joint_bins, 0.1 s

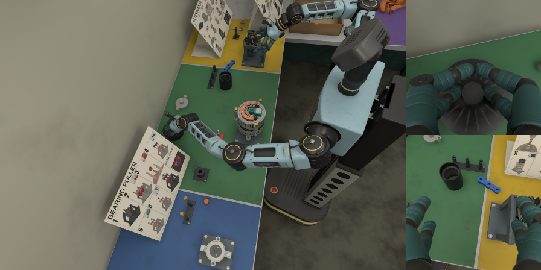R joints 108 92 -103 126 -96 54 -78, 492 -300 235, 60 28 -75, 42 -91 1, 108, tips 19 -62 131, 19 62 131, -19 62 131, -19 -62 131. L joints 68 26 -80 50 -132 40 -51, 748 241 52, 69 1 -72, 1 -100 0, 2, tips 19 11 126, 19 -7 125, -19 -23 130, -19 21 130. Torso joints 708. Base. Camera 146 680 1198, 32 -36 -88, -87 -48 -12

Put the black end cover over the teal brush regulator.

128 128 128 128 128 128 128 247 128 128 128 128 128 128 128 128 128 128 128 128 128 128 128 128 128 128 128 0 128 135 134 128 118 138 128 121 136 128 135 135 128 128 128 128
